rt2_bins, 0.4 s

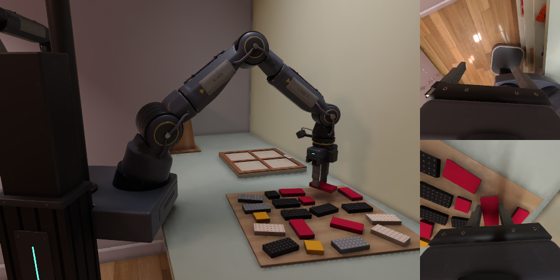R 234 -686 61, 0 0 -100, 74 -67 0, 38. L 341 285 314, 0 0 -100, 0 -100 0, 110. Base. Camera -722 -454 436, 96 13 -25, 14 -99 -1

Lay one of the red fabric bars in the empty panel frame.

0 180 166 144 128 128 103 180 128 128 128 128 128 128 0 128 128 128
